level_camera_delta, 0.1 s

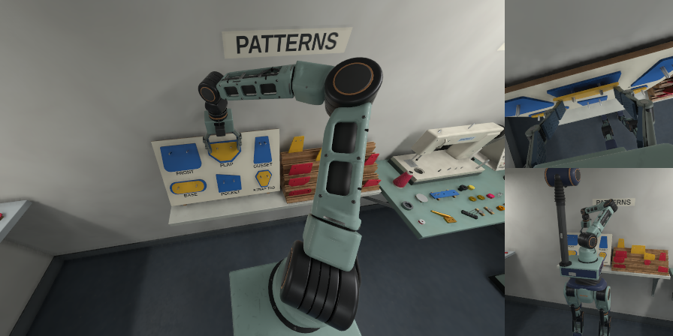R -121 481 551, -3 98 18, 99 0 16, 108. Base. Head -10 48. Camera 773, 0 74 67, 100 0 0

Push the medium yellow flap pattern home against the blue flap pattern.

R497507515500500500500
